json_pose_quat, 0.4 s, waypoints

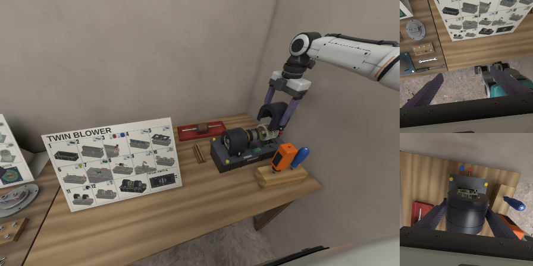R 538 -451 234, 0 0 -100, -100 -7 0, 97. L 330 320 387, 0 0 -100, 0 -100 0, 128. Base. Camera 151 -21 562, 72 -19 -67, -25 -97 0
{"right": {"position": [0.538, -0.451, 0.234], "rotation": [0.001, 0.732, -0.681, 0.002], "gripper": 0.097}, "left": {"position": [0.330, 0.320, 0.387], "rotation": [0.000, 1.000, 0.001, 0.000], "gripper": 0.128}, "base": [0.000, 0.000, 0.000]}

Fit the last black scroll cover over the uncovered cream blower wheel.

{"right": {"position": [0.537, -0.451, 0.186], "rotation": [-0.002, 0.732, -0.681, 0.026], "gripper": 0.088}}
